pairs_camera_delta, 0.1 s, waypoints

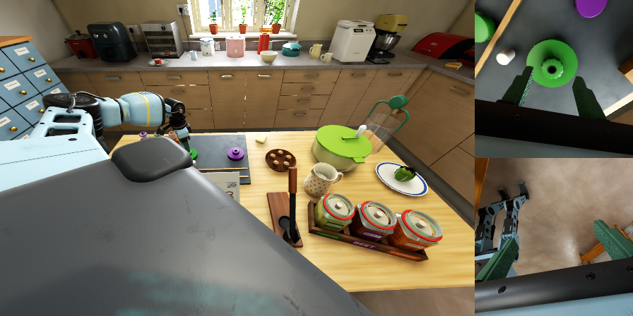R 503 337 48, -15 80 58, 74 48 -46, 110. L -261 -60 799, 0 69 72, -51 -62 60, 58. Base. Head 42 46. Camera 620, 0 -69 -72

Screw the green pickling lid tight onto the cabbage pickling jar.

R: position x=+0 y=+0 z=-1 rotation rx=+0.7 ry=+0.4 rz=-0.4 | L: position x=+2 y=+15 z=+13 | base forward=+0 left=+0 turn_left=+0.0 | head pan=-1.0 tilt=+0.0
